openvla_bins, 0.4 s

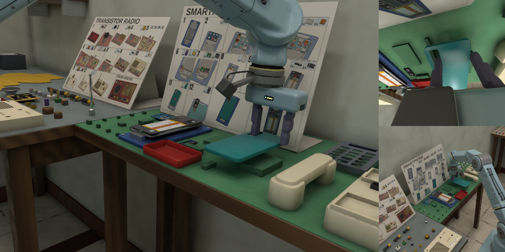R 131 7 614, -7 95 30, 72 26 -65, 50. Camera 222, 4 -96 -28

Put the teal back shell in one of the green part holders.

143 146 119 128 128 128 156
